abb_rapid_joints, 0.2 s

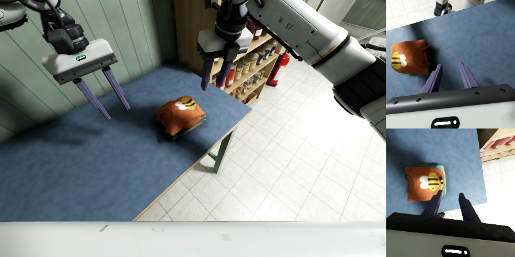R joints 81 17 -63 78 -107 102 33, 556 -64 161, 13 11 -99, 39 -92 -5, 49. L joints 101 51 -93 97 -69 93 -93, 439 222 161, -15 -16 -98, -64 77 -3, 48. Torso joints 321. Base. Head 0 54. Camera 143 0 480, 58 0 -81, 0 -100 0
T_ROB_R: MoveAbsJ [81.4,16.8,-62.9,77.5,-106.9,102.4,32.7], vmax, fine, tool0;
T_ROB_R: g_MoveTo 49.3;
T_ROB_L: MoveAbsJ [101.4,50.8,-93.3,97.4,-69.5,93.4,-92.7], vmax, fine, tool0;
T_ROB_L: g_MoveTo 48.1;
Set_torso [321.5];
Set_base [0.0,0.0,0.0];
Set_head [-0.1,54.4];

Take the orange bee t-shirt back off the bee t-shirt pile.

T_ROB_R: MoveAbsJ [81.9,14.5,-63.5,75.5,-107.1,101.9,31.7], vmax, fine, tool0;
T_ROB_L: MoveAbsJ [101.4,51.1,-93.3,97.4,-69.5,93.4,-92.4], vmax, fine, tool0;
Set_base [0.0,0.0,-1.3];
